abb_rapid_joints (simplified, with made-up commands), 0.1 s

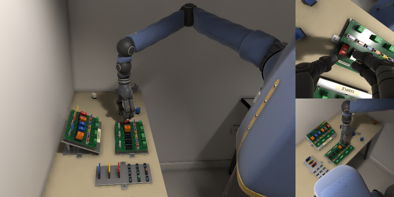R joints 103 41 -116 106 -69 11 12, 722 -218 83, -8 9 -99, -78 61 12, 34, tips 0 -29 176, 15 27 178, -15 27 178. Torso joints 704. Base. Camera 312 745 748, 25 -84 -47, -94 -32 7
MoveAbsJ [103.3,40.9,-115.6,106.3,-68.7,11.2,12.4], v10, fine, tool0;
g_MoveTo 33.7;
Set_thumb [0.0,-29.0,176.4];
Set_index [15.2,27.1,177.9];
Set_middle [-15.2,27.4,178.3];
Set_torso [704.2];
Set_base [0.0,0.0,0.0];

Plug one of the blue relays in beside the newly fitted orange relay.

MoveAbsJ [102.8,42.4,-115.2,104.4,-69.8,9.9,26.4], v200, fine, tool0;
g_MoveTo 33.9;
Set_thumb [0.0,-29.0,176.3];
Set_index [15.2,27.2,177.9];
Set_middle [-15.2,27.6,178.3];
Set_base [-0.1,0.0,0.0];
